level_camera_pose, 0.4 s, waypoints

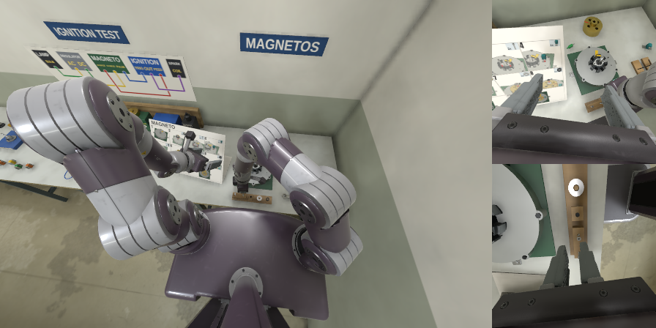R -13 784 304, 0 100 -1, 0 -1 -100, 20. L -153 573 360, 38 73 57, 83 0 -56, 94. Base. Camera 1687, 0 87 50, 100 0 0
R497696326500600499500499400020 L462643340538573557583500444094 B500500500

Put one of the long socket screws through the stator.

R495702323501600499540499408020 L462643340538573556583500444094
